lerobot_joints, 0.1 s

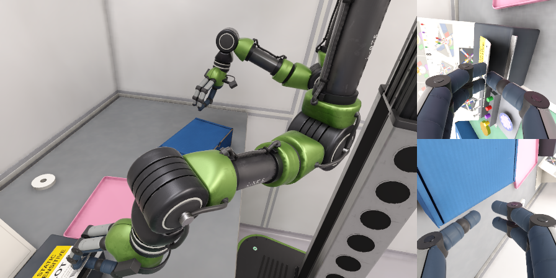R joints -13 -5 118 2 -104 -67, 449 -42 155, 21 69 -70, 3 71 70, 14, tips 0 -16 146, 12 15 147, -12 14 146. L joints 62 -10 114 11 -93 -46, 366 535 124, 79 21 -58, -56 -15 -82, 0, tips 0 7 144, 12 -6 146, -12 -6 146. Torso joints 752. Base. Camera 108 674 512, 33 -78 -53, -91 -42 6
{"right_j1.pos": -13.1, "right_j2.pos": -5.4, "right_j3.pos": 117.9, "right_j4.pos": 2.2, "right_j5.pos": -103.9, "right_j6.pos": -66.8, "right_grip.pos": 11, "right_thumb_x.pos": 0.0, "right_thumb_y.pos": -16.2, "right_thumb_z.pos": 145.6, "right_index_x.pos": 11.5, "right_index_y.pos": 14.9, "right_index_z.pos": 146.7, "right_middle_x.pos": -11.5, "right_middle_y.pos": 14.3, "right_middle_z.pos": 146.2, "left_j1.pos": 62.0, "left_j2.pos": -9.9, "left_j3.pos": 113.7, "left_j4.pos": 10.8, "left_j5.pos": -93.4, "left_j6.pos": -45.7, "left_grip.pos": 0, "left_thumb_x.pos": 0.0, "left_thumb_y.pos": 6.6, "left_thumb_z.pos": 143.9, "left_index_x.pos": 11.5, "left_index_y.pos": -6.5, "left_index_z.pos": 146.0, "left_middle_x.pos": -11.5, "left_middle_y.pos": -6.1, "left_middle_z.pos": 146.2, "t1.pos": 751.7, "forward.pos": 0.0, "left.pos": 0.0, "turn_left.pos": 0.0}

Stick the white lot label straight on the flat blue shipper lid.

{"right_j1.pos": -13.1, "right_j2.pos": -5.4, "right_j3.pos": 117.9, "right_j4.pos": 2.2, "right_j5.pos": -103.8, "right_j6.pos": -66.8, "right_grip.pos": 11, "right_thumb_x.pos": 0.0, "right_thumb_y.pos": -16.5, "right_thumb_z.pos": 145.2, "right_index_x.pos": 11.5, "right_index_y.pos": 14.8, "right_index_z.pos": 146.7, "right_middle_x.pos": -11.5, "right_middle_y.pos": 14.6, "right_middle_z.pos": 146.3, "left_j1.pos": 60.9, "left_j2.pos": -8.4, "left_j3.pos": 117.2, "left_j4.pos": 10.8, "left_j5.pos": -98.2, "left_j6.pos": -43.7, "left_grip.pos": 0, "left_thumb_x.pos": 0.0, "left_thumb_y.pos": -0.3, "left_thumb_z.pos": 140.9, "left_index_x.pos": 11.5, "left_index_y.pos": 0.4, "left_index_z.pos": 143.1, "left_middle_x.pos": -11.5, "left_middle_y.pos": 1.4, "left_middle_z.pos": 142.8, "t1.pos": 751.7, "forward.pos": -0.1, "left.pos": 0.0, "turn_left.pos": 0.0}
